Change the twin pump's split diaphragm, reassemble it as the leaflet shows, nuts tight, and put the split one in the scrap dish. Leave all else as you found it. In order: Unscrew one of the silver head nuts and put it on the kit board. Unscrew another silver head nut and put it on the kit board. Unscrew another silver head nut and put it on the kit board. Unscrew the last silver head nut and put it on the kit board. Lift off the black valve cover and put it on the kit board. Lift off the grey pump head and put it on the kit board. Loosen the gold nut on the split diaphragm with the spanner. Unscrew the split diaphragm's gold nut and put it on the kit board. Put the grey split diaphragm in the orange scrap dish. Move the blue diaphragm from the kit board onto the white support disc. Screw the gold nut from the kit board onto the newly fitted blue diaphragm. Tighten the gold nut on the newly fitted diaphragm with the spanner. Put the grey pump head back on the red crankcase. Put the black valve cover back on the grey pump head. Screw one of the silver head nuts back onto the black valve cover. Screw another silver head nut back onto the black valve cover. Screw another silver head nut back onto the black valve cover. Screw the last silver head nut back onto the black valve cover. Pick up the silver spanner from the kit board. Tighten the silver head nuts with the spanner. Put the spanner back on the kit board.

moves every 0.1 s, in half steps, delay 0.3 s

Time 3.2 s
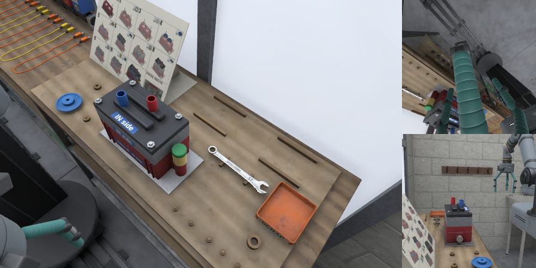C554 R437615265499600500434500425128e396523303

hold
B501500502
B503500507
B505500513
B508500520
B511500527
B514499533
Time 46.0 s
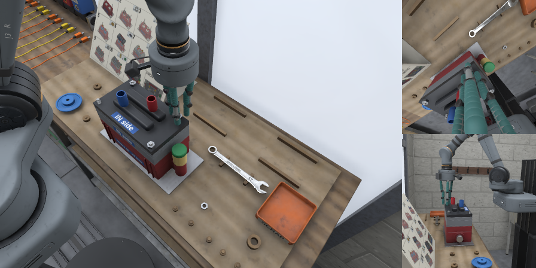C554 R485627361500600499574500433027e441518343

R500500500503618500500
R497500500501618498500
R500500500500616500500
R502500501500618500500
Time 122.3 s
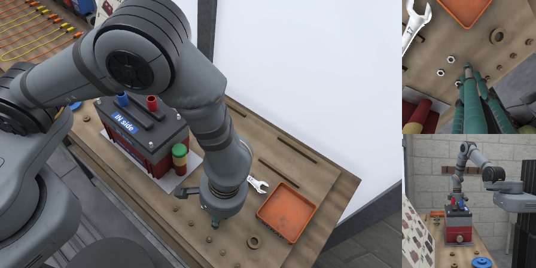C554 R511669308500600500568500427029e482544316

R477412523500526503500
R467416535500536500516
R456422544500540500500
R449426549502540501514
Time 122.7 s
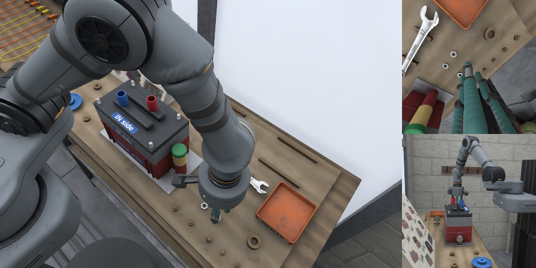C554 R510656309500600500564500423036e476534318

R447430552502540501500
R445436556500540503515
R443440559500540503500
R439444561502538501515
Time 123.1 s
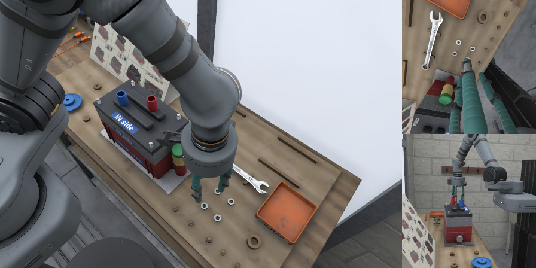C554 R502638318501600500540499408055e459523325

R437448559502538501500
R436450564500540503515
R437454565500540503500
R436458566502542501517
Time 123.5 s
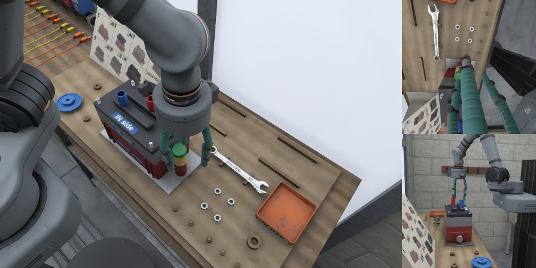C554 R490624330501600500512499401074e441516331

R433466567502544501500
R432472565502544501520
R435484565502548501500
R440500559502548501513
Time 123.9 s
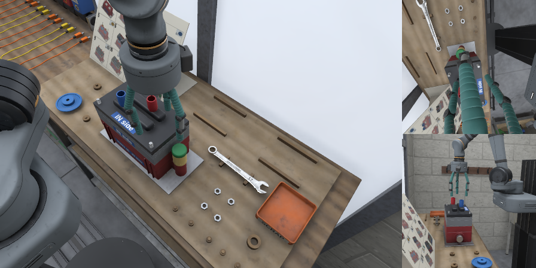C554 R476614345501600499480500402092e423513334

R455520545502542501500
R469534532502536501500
R485536517502520501500
R495532506
